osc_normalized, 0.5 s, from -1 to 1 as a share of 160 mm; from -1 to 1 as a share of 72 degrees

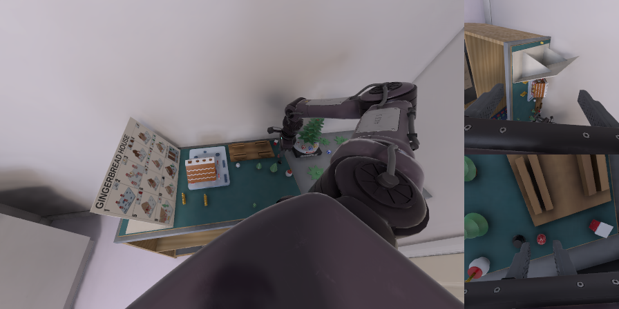R 367 -585 53, 1 0 -100, 71 -71 0, 33. L 262 438 365, 66 -56 -50, 45 -23 86, 110. Base. Head -38 52. Camera 112 -47 712, 48 -38 -79, -61 -79 0

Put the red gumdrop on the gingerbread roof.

[0.002, 0.004, -0.033, 0.000, 0.000, 0.000, 0.41, 0.000, 0.000, 0.000, 0.000, 0.000, 0.000, -1.00, 0.000, 0.000, 0.000, 0.000, 0.000]
